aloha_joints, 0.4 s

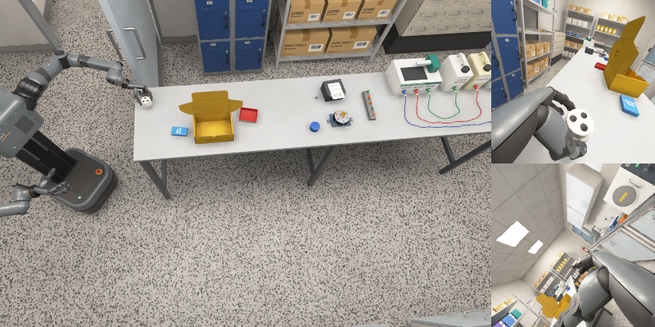R joints 6 81 -22 126 -101 -19 -97, 489 -101 1116, 23 96 15, 96 -25 13, 96, tips 17 -13 122, 29 106 124, 6 107 125, -18 107 121. L joints -30 67 31 98 -111 39 -110, 515 541 958, 62 -40 -67, -48 -88 8, 33, tips 15 -12 124, 26 -78 125, 6 -44 64, -13 -42 57. Torso joints 619. Base. Camera 1509 -173 2639, -15 35 -93, 89 46 3
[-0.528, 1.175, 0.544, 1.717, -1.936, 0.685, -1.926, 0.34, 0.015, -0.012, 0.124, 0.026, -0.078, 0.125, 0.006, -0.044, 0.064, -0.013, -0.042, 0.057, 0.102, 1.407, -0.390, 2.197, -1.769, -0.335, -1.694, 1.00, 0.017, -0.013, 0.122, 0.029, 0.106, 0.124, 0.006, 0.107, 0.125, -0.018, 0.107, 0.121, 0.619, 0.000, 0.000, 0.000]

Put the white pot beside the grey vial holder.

[-0.570, 1.145, 0.550, 1.945, -1.964, 0.698, -1.849, 0.18, 0.018, -0.026, 0.123, 0.025, -0.065, 0.123, 0.006, -0.044, 0.064, -0.013, -0.042, 0.056, 0.100, 1.408, -0.387, 2.198, -1.766, -0.334, -1.695, 1.00, 0.017, -0.013, 0.122, 0.029, 0.106, 0.124, 0.006, 0.107, 0.125, -0.018, 0.107, 0.121, 0.619, 0.000, 0.000, 0.000]
